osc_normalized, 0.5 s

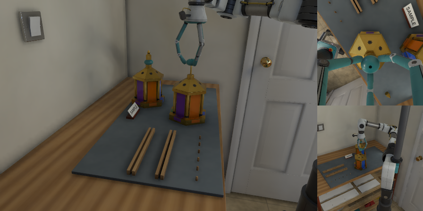R 383 -428 250, 1 -1 -100, -14 -99 0, 38, tips 0 -25 199, 22 13 199, -21 13 199. Base. Camera 915 326 441, -42 -82 -38, -89 45 2

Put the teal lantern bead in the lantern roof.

[0.001, 0.005, -0.033, 0.000, 0.000, 0.000, 0.74, 0.000, 0.000, 0.000, 0.000, 0.000, 0.000, 0.000, 0.000, 0.000, 0.000, 0.000, 0.000]
